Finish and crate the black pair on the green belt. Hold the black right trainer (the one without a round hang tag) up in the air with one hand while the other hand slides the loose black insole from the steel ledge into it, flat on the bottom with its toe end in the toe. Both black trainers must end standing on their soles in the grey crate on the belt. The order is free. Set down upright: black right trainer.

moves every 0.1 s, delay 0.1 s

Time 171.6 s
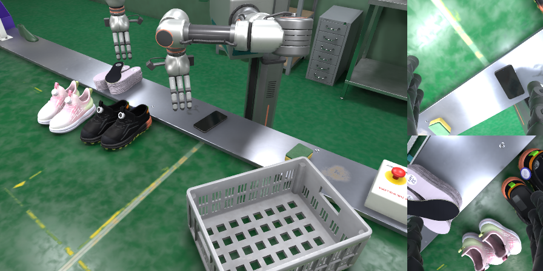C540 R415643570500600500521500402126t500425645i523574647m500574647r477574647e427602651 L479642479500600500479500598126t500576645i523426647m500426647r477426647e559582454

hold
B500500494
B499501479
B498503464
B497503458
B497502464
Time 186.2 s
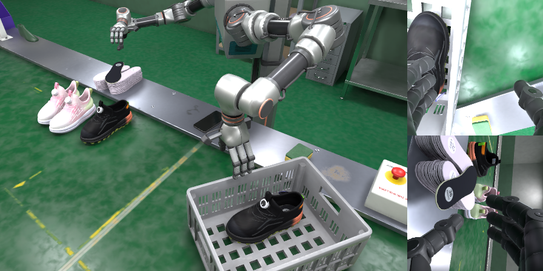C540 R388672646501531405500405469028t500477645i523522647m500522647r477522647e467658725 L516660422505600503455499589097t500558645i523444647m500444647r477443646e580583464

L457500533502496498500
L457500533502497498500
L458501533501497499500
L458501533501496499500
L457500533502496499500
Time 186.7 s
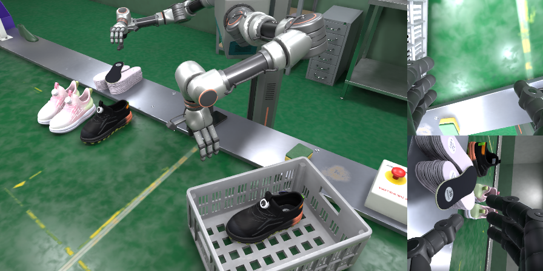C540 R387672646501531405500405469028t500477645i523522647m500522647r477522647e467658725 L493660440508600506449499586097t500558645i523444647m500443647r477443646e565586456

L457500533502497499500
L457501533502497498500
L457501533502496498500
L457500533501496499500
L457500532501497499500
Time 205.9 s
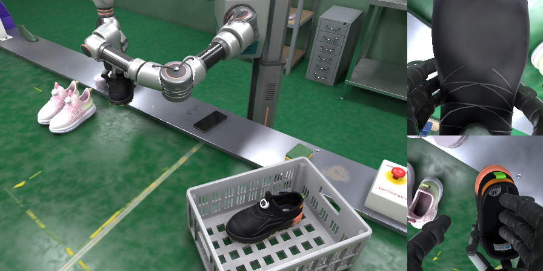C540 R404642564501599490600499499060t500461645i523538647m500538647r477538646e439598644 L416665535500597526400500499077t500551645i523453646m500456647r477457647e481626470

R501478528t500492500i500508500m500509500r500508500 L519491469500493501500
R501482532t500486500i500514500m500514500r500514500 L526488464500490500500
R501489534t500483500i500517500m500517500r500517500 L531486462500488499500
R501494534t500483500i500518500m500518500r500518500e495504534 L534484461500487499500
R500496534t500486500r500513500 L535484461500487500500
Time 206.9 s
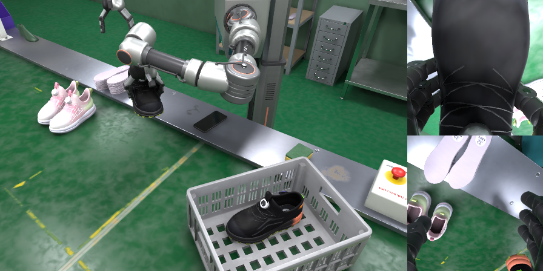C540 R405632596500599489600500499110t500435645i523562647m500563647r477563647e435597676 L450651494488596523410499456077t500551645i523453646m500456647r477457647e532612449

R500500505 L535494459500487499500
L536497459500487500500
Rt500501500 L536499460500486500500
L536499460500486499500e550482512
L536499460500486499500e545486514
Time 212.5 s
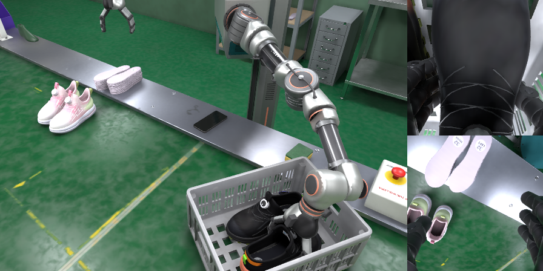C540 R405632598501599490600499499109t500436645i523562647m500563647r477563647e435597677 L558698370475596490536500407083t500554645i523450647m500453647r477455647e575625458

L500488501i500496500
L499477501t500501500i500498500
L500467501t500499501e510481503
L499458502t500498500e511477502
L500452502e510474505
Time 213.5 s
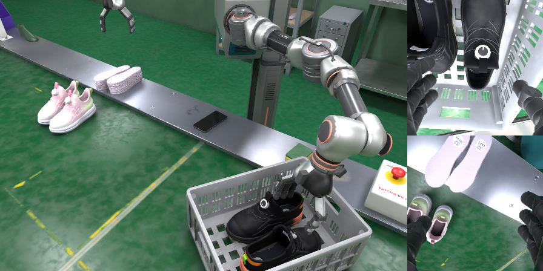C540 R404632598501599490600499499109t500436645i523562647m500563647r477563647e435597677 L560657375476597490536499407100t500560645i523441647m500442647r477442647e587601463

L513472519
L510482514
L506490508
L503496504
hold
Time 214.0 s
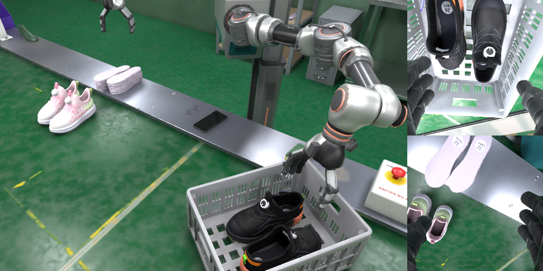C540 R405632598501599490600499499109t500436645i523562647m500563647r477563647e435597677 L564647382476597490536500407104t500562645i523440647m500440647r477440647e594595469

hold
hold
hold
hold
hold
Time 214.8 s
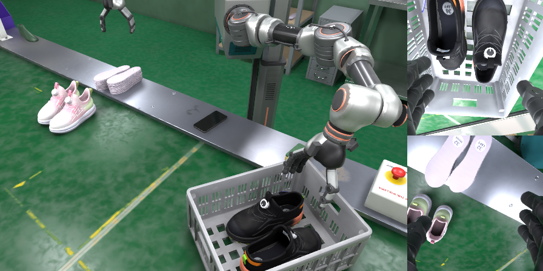C540 R405632598501599490600499499109t500436645i523562647m500563647r477563647e435597677 L565647382475596491536500407104t500562645i523440647m500440647r477440647e594595469

done
